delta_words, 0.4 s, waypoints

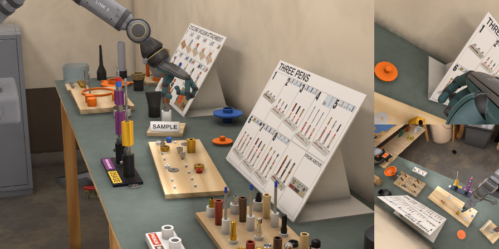R -25 409 1659, 0 100 1, 97 1 -25, 24, tips 13 14 91, 13 64 92, 6 36 62. Base. Camera 1339, 0 28 96, 100 1 0

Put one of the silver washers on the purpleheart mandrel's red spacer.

R right 12 down 111 away 34 tipnear 1 cw 27 open 1t500500500i500501500m500500500 B500500500
